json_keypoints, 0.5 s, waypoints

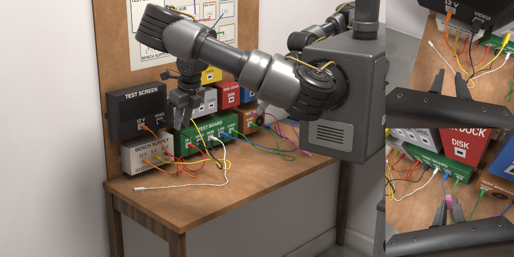R 506 -235 156, 50 29 -81, 50 -87 0, 15. L 537 159 215, 26 -3 -96, -9 -100 0, 26. Base. Camera -489 1357 780, 60 -73 -35, -78 -63 -2
{"right": {"points": [445.5, -269.5, 253.4, 497.4, -219.5, 155.8, 514.6, -249.6, 155.8]}, "left": {"points": [505.3, 161.9, 330.8, 534.7, 136.1, 215.1, 538.8, 181.6, 214.9]}, "base": [0.0, 0.0, 0.000]}

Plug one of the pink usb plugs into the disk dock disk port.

{"right": {"points": [489.6, -206.0, 292.4, 560.5, -200.4, 194.7, 557.3, -228.1, 194.8]}, "left": {"points": [505.4, 162.0, 329.7, 534.7, 136.1, 214.0, 538.8, 181.7, 213.8]}}
